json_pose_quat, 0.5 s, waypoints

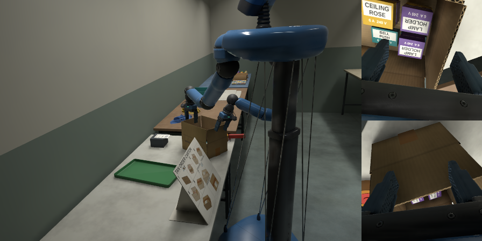R 361 -1 210, 31 20 -93, -1 98 21, 76. L 641 30 222, 0 0 -100, 100 1 0, 94. Base. Camera -904 1242 850, 77 -56 -30, -60 -80 -7
{"right": {"position": [0.361, -0.001, 0.210], "rotation": [0.158, 0.013, 0.982, 0.104], "gripper": 0.076}, "left": {"position": [0.641, 0.030, 0.222], "rotation": [0.001, 0.704, 0.711, 0.000], "gripper": 0.094}, "base": [0.000, 0.000, 0.000]}

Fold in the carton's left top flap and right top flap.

{"right": {"position": [0.382, 0.000, 0.210], "rotation": [0.171, 0.024, 0.980, 0.103]}, "left": {"position": [0.623, 0.029, 0.215], "rotation": [0.002, 0.704, 0.711, 0.000]}}
